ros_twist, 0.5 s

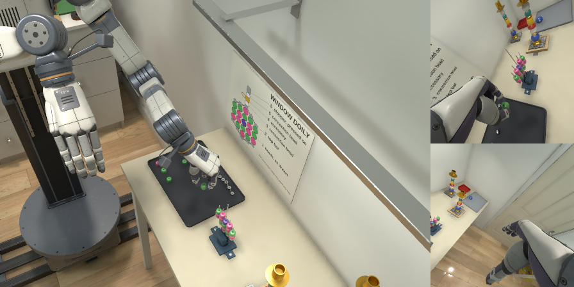R 618 91 494, 0 0 -100, 100 0 0, 96, tips 15 -12 123, 21 106 124, 4 106 125, -13 107 122, -28 104 102. L 577 381 145, 0 0 -100, -70 -72 0, 6, tips 16 -32 124, 16 -59 125, 7 -45 63, -10 -43 56, -22 -42 51. Camera 1181 33 1095, -57 35 -74, 47 88 6

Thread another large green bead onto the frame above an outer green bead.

right_twist: {linear: {x: 0.000, y: 0.000, z: 0.000}, angular: {x: 0.00, y: 0.00, z: 0.00}}
right_gripper: {position: 0.096}
right_thumb: {thumb_x: 0.000, thumb_y: 0.000, thumb_z: 0.000}
right_index: {index_x: 0.000, index_y: 0.000, index_z: 0.000}
right_middle: {middle_x: 0.000, middle_y: 0.000, middle_z: 0.000}
right_ring: {ring_x: 0.000, ring_y: 0.000, ring_z: 0.000}
right_little: {little_x: 0.000, little_y: 0.000, little_z: 0.000}
left_twist: {linear: {x: 0.142, y: 0.006, z: 0.047}, angular: {x: 0.00, y: 0.00, z: 0.00}}
left_gripper: {position: 0.000}
left_thumb: {thumb_x: 0.000, thumb_y: 0.000, thumb_z: 0.000}
left_index: {index_x: 0.000, index_y: 0.000, index_z: 0.000}
left_middle: {middle_x: 0.000, middle_y: 0.000, middle_z: 0.000}
left_ring: {ring_x: 0.000, ring_y: 0.000, ring_z: 0.000}
left_little: {little_x: 0.000, little_y: 0.000, little_z: 0.000}
